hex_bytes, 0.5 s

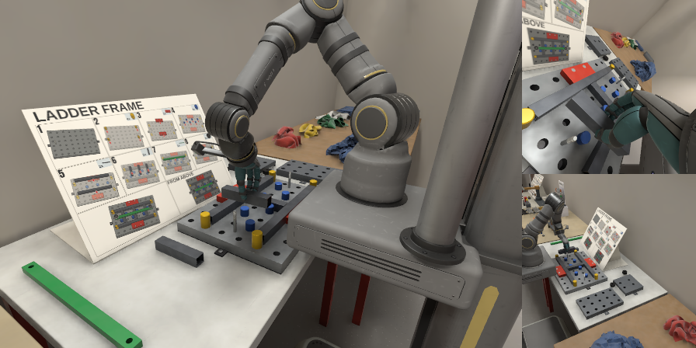R -23 291 601, -1 100 -1, 44 1 90, 19, tips 13 24 104, 19 56 105, 6 56 105. Base. Camera 388, 1 37 93, 100 -3 0

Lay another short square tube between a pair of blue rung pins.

84689B9628137FB89EF09800800800800800800800800800800800800
